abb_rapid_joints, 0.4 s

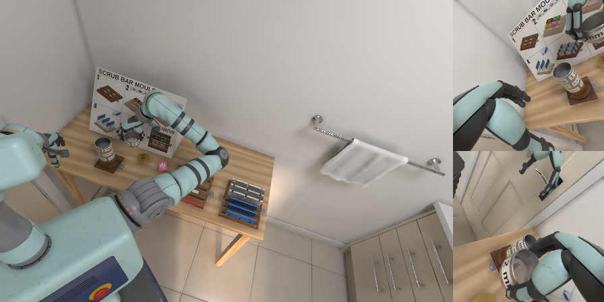R joints 10 78 25 124 137 -99 10, 379 -331 195, -1 -1 -100, 54 84 -1, 51, tips 13 7 105, 17 71 106, 3 70 105. L joints 134 33 -89 115 102 -80 116, 391 -101 235, 0 0 -100, -91 40 0, 70, tips 12 2 104, 18 -81 105, 3 -81 105. Torso joints 192. Base. Camera -186 -140 893, 36 -53 -77, -62 -75 23
T_ROB_R: MoveAbsJ [9.6,77.6,25.4,123.8,136.6,-99.3,9.6], vmax, fine, tool0;
T_ROB_R: g_MoveTo 51.1;
T_ROB_R: Set_thumb [13.1,6.8,104.9];
T_ROB_R: Set_index [17.4,70.8,105.7];
T_ROB_R: Set_middle [3.3,70.3,105.4];
T_ROB_L: MoveAbsJ [133.7,33.4,-88.5,115.4,102.4,-79.5,116.4], vmax, fine, tool0;
T_ROB_L: g_MoveTo 70.3;
T_ROB_L: Set_thumb [12.3,2.3,104.3];
T_ROB_L: Set_index [18.0,-80.6,105.5];
T_ROB_L: Set_middle [3.3,-80.6,105.4];
Set_torso [191.7];
Set_base [0.0,0.0,0.0];

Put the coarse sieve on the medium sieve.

T_ROB_R: MoveAbsJ [41.3,78.1,-6.0,121.0,128.0,-92.3,18.3], vmax, fine, tool0;
T_ROB_R: g_MoveTo 36.1;
T_ROB_R: Set_thumb [13.8,25.5,102.9];
T_ROB_R: Set_index [16.9,58.4,104.8];
T_ROB_R: Set_middle [3.1,63.0,104.2];
T_ROB_L: MoveAbsJ [133.7,33.3,-88.5,115.4,102.3,-79.5,116.5], vmax, fine, tool0;
T_ROB_L: g_MoveTo 70.0;
T_ROB_L: Set_thumb [12.6,1.6,104.4];
T_ROB_L: Set_index [18.0,-80.3,105.4];
T_ROB_L: Set_middle [3.0,-80.1,105.4];
